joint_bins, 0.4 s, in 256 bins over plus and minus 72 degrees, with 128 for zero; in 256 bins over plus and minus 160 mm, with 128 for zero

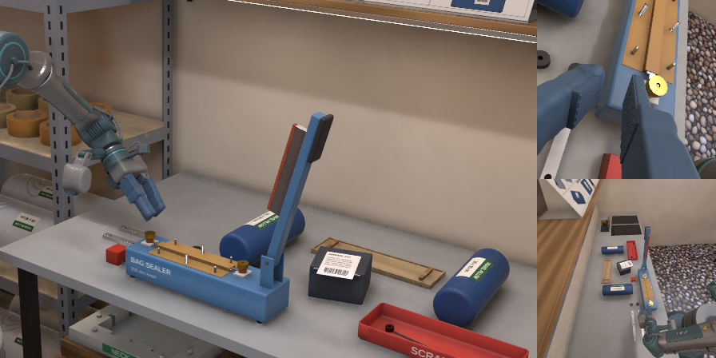R joints 10 30 102 -52 74 -63, 491 -267 122, -31 -71 -63, -95 25 19, 21. Torso joints 19. Base. Camera -1101 -1032 854, 90 28 -34, 31 -95 4

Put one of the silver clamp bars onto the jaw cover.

118 141 121 132 129 138 59 128 128 128 128
